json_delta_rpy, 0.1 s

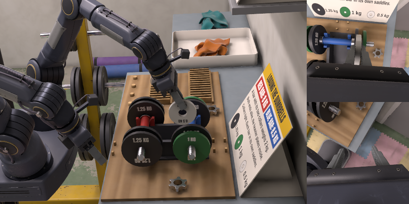R 327 -320 1072, 36 25 -90, 57 -82 0, 69. L 565 -80 1080, 43 1 -90, 0 -100 -1, 13. Base. Camera 607 -1432 1853, -8 87 -49, 100 6 -7

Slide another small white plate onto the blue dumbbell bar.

{"left": {"position": {"x": 5.2, "y": -25.0, "z": -9.1}, "grip": 0.06}}
